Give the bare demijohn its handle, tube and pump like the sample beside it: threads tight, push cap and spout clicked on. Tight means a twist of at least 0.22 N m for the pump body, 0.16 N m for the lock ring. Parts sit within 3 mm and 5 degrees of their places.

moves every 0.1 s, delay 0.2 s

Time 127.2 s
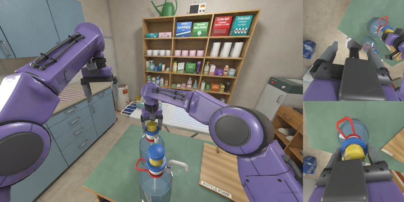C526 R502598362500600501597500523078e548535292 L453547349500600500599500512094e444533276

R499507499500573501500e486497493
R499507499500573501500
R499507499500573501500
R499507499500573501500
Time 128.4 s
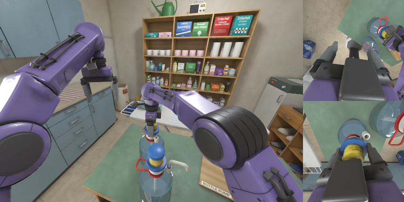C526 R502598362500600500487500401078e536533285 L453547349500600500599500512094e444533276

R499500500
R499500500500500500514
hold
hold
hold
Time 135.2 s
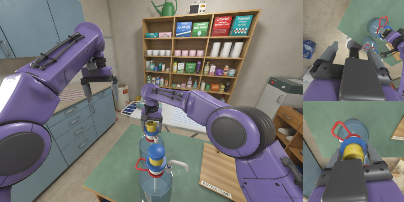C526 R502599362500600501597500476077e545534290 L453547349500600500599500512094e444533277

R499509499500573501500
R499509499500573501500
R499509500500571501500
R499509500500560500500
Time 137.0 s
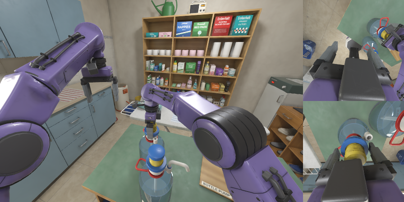C526 R502599361500600499486500401092e536534285 L453547349500600500599500512094e444533276

hold
hold
hold
hold
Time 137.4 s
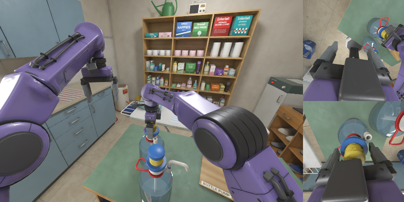C526 R502599362500600500485500401092e536533285 L453547349500600500599500512094e444533276

R500494499
R500487499
R500473500
R500462500
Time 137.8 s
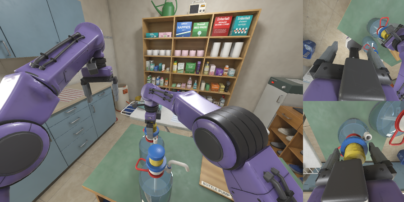C526 R502598361500600500485500401092e536533285 L453547349500600500599500512094e444533276

R500456500
R501457499500499500500
R506466499500496500500
R514475499500491500500
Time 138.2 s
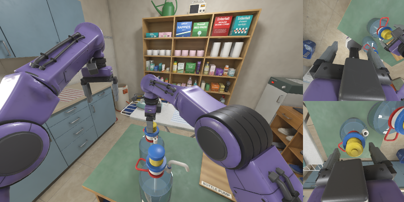C526 R502589361500600500485500401092e537532285 L453547349500600500599500512094e444533276

R527485498500483500500
R540490497500475500500
R553494495500466500500
R563497495500460500500
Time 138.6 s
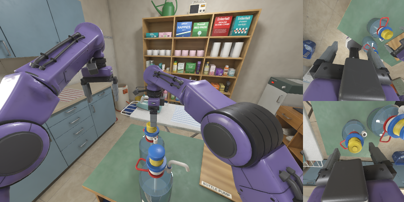C526 R507580361500600501496501400092e539531284 L453547349500600500599500512094e444533276

R568500494499457499500
R570502494499455499497
R570504493499455499500e554488490
R570506493500455500500
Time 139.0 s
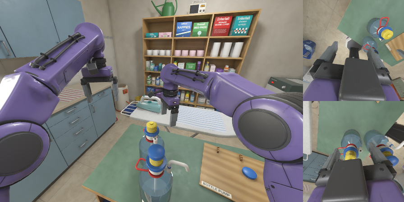C526 R525579360500600501535501406092e550523281 L453547349500600500599500512094e444533276

R570509492500455500500
R570513491500455500500
R570517490500455499496
R569520489500456499494e559509488
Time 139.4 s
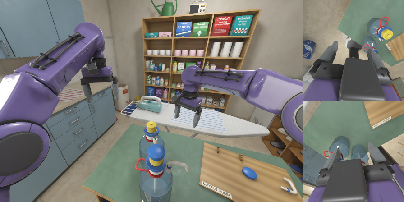C526 R546581358500600500574501433089e567520277 L453547349500600500599500512094e444533276

R569523488500456499500e560514488
R568525487500457499500e561519487
R568528486500457499500
R567530486500458500496
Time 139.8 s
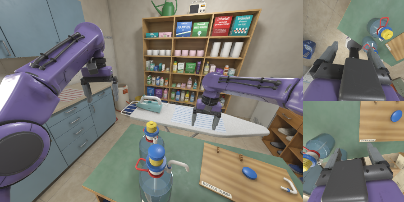C526 R565586355500600501595500468083e585522274 L453547349500600500599500512094e444533276

R567533485499458500500
R566535485499458500500
R565538484500458499500e551540482
R565540484500459499500e549545481
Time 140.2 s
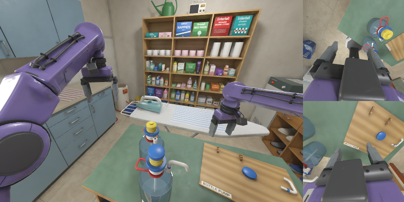C526 R586594351499600501599500513079e603529269 L453547349500600500599500512094e444533276

R564542484500459499500
R563544484500460499497
R562547484500460499500
R559550485500461499500e530556482
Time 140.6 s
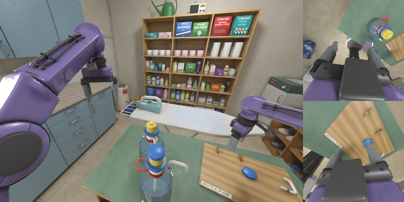C526 R608608346500600500581500558079e618542263 L453547349500600500599500512094e444532276

R555554486500462499500e526559484
R549557487500465499500e521562487
R539556490500471499500e515556490
R529552492500478499500e509544494
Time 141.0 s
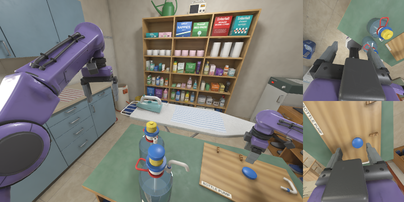C526 R624621342500600500555500584076e629559258 L453547349500600500599500513094e444533276

R518541495500485499500e504527497
R510529497500491499500e502515499
R504516499
hold
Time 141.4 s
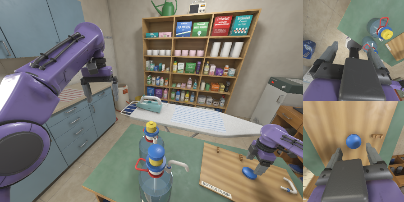C526 R635639339500600500529500596076e632573255 L453547349500600500599500512094e444533276

hold
hold
hold
R499508500
R499517500
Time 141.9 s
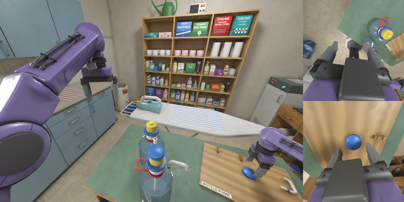C526 R636641339501600500526500597076e632575255 L453547349500600500599500512094e444533276

R499527499
R499531500500500501500
R499529500
R499523500
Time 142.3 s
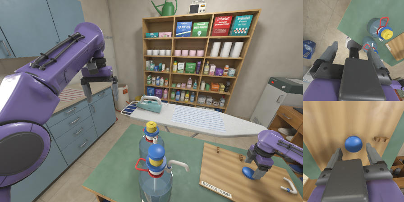C526 R636646339501600500526500597076e632574256 L453547349500600500599500512094e444533276

R500514500
hold
R500502500
hold
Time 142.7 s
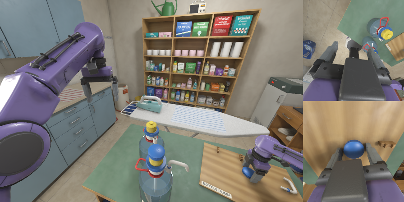C526 R635653339500600500526500596076e631573258 L453547349500600500599500512094e444533276

hold
R500500500500500500473
hold
hold
hold
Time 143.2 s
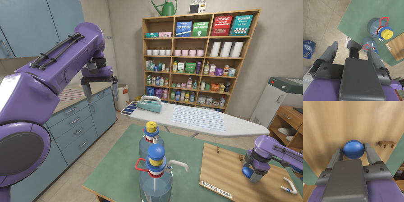C526 R635654339500600500526500596071e631573259 L453547349500600500599500512094e444533276

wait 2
R500494500
R500486500500499500500
R500470500500496500500
R499455500500493500500
R498442499500489500500
